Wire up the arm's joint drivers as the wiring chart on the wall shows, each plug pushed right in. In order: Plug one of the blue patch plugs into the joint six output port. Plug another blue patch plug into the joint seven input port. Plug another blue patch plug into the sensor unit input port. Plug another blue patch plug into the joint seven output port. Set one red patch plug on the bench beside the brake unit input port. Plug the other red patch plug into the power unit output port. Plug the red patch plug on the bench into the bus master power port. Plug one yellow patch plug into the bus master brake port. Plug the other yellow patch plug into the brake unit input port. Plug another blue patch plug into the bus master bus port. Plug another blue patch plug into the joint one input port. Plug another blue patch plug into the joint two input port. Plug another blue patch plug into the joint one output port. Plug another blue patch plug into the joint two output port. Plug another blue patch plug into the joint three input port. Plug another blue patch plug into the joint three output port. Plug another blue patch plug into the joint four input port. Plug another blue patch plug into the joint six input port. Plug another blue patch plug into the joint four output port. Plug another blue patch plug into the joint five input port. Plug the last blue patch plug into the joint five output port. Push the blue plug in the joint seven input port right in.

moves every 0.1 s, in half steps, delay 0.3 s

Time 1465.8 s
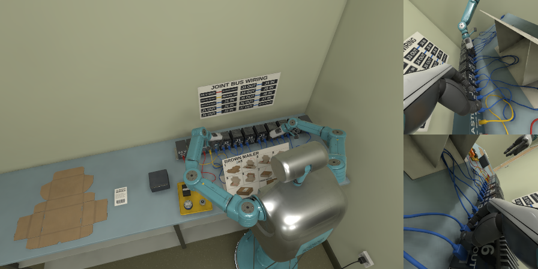C551 R611862526490596525402495480003t518534624i517559626m506545563e681793470 L512819484502600502416503446015t515474624i515432626m506456574e479776402

R503500507t504539479i508462477
R502500511t504539479i508461476
R502500514m500501499
R503500520503502500500
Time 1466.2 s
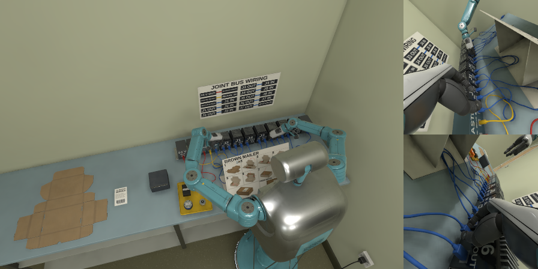C551 R611862526490596525402495480002t517535624i516559625m506545563e681793470 L512819484502600502416503446015t515474624i515432626m506456574e479776402

R505500523
R506498526
R505498528
R505500523
